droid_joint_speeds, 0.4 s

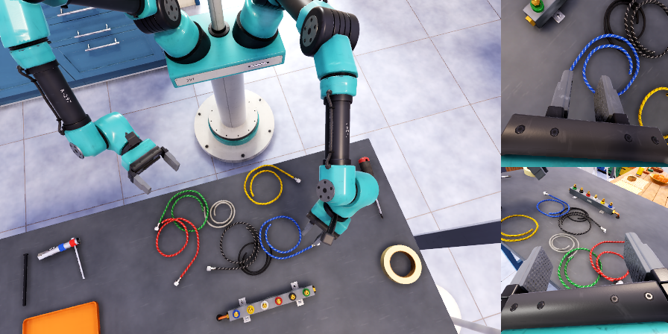R joints 21 27 113 107 47 3, 620 -279 1018, 82 54 -19, 57 -74 35, 94. L joints -8 60 52 15 45 121, 867 89 952, 36 -54 -76, -82 -57 2, 31. Camera 906 -84 1769, -32 6 -95, 25 97 -2

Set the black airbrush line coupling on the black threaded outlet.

[0.00, 0.00, 0.00, 0.00, 0.00, 0.00, 0.00, 0.01, 0.48, -0.80, -0.01, 0.41, -0.09, 0.67]
